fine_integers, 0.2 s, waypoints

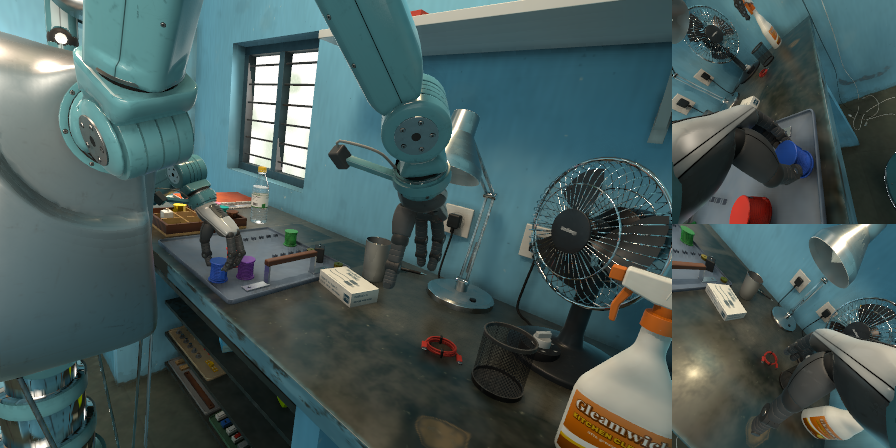R 302 -500 206, 0 0 -100, 100 0 0, 96, tips 15 -12 123, 21 106 124, 4 106 125. L 319 -42 53, -1 -1 -100, -38 93 0, 30, tips 15 -23 124, 21 -68 125, 4 -69 125. Base. Camera -135 -672 376, 79 56 -25, 60 -79 13
30199,-50024,20579,-22206,-22219,6,9600,1505,-1193,12310,2121,10563,12425,405,10616,12531,31928,-4216,5294,6043,-30761,65,3035,1537,-2280,12406,2123,-6774,12519,374,-6858,12546,0,0,0

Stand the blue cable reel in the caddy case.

30197,-50030,20583,-22207,-22219,4,9600,1501,-1189,12311,2123,10560,12426,403,10614,12531,32294,-3787,8919,6591,-30657,86,1458,1726,-5011,11605,2014,-5123,12019,476,-5809,12145,-3,17,-1
